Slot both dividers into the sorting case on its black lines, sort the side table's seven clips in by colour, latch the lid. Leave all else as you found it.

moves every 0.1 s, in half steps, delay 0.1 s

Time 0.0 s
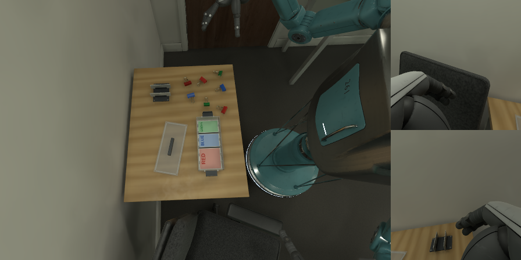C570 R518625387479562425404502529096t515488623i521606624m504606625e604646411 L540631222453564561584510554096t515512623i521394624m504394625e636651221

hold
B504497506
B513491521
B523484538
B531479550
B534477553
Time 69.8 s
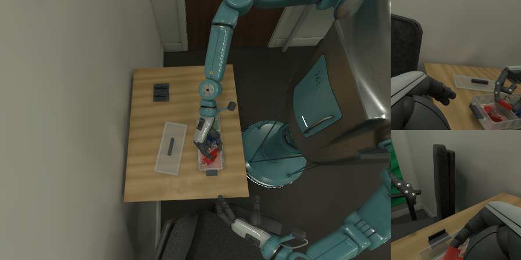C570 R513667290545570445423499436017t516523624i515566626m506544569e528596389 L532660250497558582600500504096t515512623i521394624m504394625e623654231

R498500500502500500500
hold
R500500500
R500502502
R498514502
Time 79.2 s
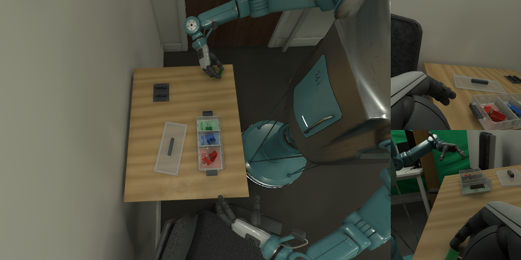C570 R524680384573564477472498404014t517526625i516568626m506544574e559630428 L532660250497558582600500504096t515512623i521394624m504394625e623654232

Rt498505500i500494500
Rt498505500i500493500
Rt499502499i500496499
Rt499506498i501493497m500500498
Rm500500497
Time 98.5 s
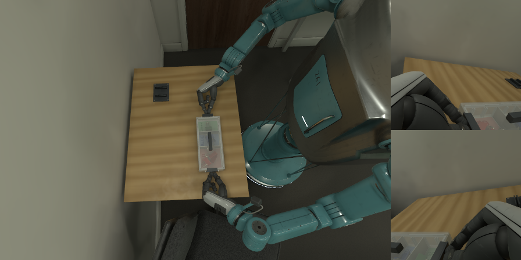C570 R508672333504554416400501496000t515544624i517553625m507544564e579643429 L512672269496553584600500505000t515461624i517450625m506456569e607660242

R506498477i501498499m500500501 L500500524
R506500479t501503498m500500503 Li500501500
Rm500499504 L502502523t500497498
Ri501499500 Lt501494498i501503499
Rt501503499m500500502 Lt501489496i502508497m500500499
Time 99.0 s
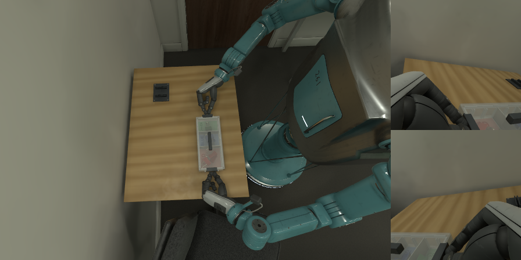C570 R508672332503555416400501497000t515541624i517552625m507544566e579644428 L511672269495554584600500505000t515462624i517451625m506456568e607660243

Lt502486495i502510496m500500497
Lt502485495
Rm500500501 Lm500500497
R507500481t501509497i502494498 L503502521i501509496m500499498
R505500493t501514495i502489496m500500499 L503502507i501510496m500499498
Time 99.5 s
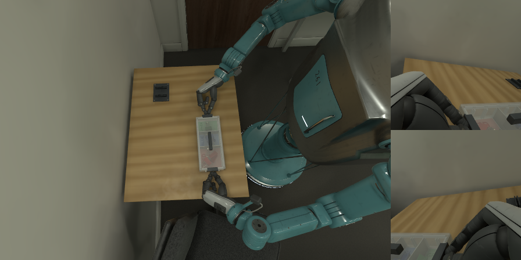C570 R508672332503555416400500497000t515541624i517552625m507544568e579644428 L511672269495554584600500505000t514462624i518453624m506456565e607660243

R503500509m500500498 L502500490t501489497i501505498m500500498
R498498524t501503499i500498499m500500499 L504496474t501498498i500497500m500501501
R494494537t501485501i499514501m500499504 L510488465t501514500i499481503m500500506
R495478540t501474501i499519500m499499507 L526474476t501523500i498471502m500500508
R498460538t501475501i499522500m499500507 L540458490t500522500i498473501m500499507
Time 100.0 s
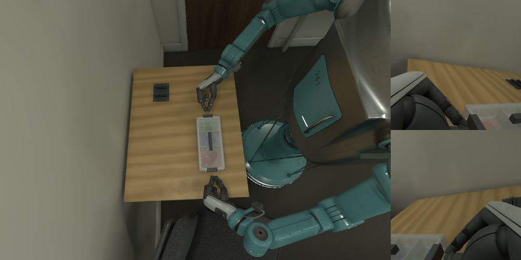C570 R508671338504554416400501496000t515536624i516559626m507543569e578638434 L513670264497553585600500504002t515468624i517444627m506456567e609659239

R498448538t500485500i499515499m500500502 L549448498t500513500i499480498m500500506
R498444538i499508500m500500501e495448542 L549446500i499492498m500500502
R499452532m500500501 L542454501i500498499m500501502
R498462524 L534464502
R498478514 L520480501t500499500
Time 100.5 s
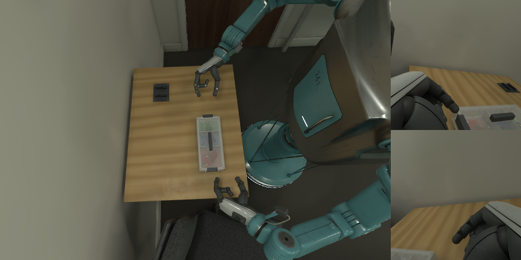C570 R507658347504554416400501496029t515516624i515578625m506543574e578627443 L525657264496553585600500504032t515486624i515421626m506456574e618657236

R499492506
L500498500500500500500i500501500
hold
hold
hold
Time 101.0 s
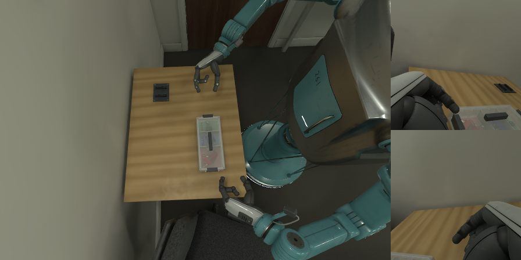C570 R507656348504553416400501495030t515516624i515578626m506543574e578626444 L527655264496553585600500504030t515485624i515422626m506457575e619657236

hold
hold
hold
hold
hold
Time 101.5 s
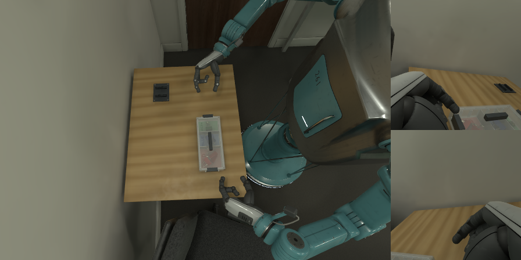C570 R507656348504553416400501495030t515516624i515578626m506543574e578626444 L527655264496553585600500504030t515485624i515422626m506457575e619657236

hold
hold
hold
hold
hold
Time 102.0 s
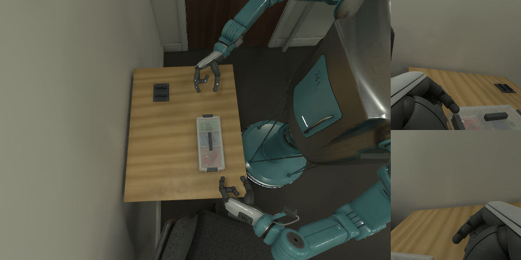C570 R507656348504553416400501495030t515516624i515578626m506543574e578626444 L527655264496553585600500504030t515485624i515422626m506457575e619657236

done
